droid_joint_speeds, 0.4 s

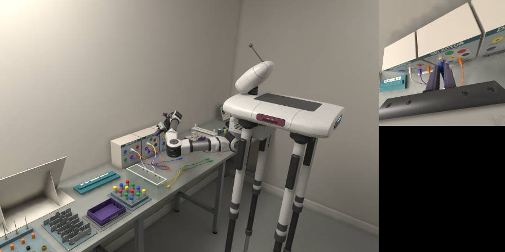R joints -53 84 80 112 133 86 132, 850 22 208, 67 17 -72, -2 -97 -25, 11. Torso joints 671. Base. Camera -394 1360 966, 54 -76 -35, -80 -60 6

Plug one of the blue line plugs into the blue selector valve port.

[0.12, -0.16, 0.38, -0.14, 0.34, -0.06, -0.06, 1.00, 0.008, 0.000, 0.000, 0.000]
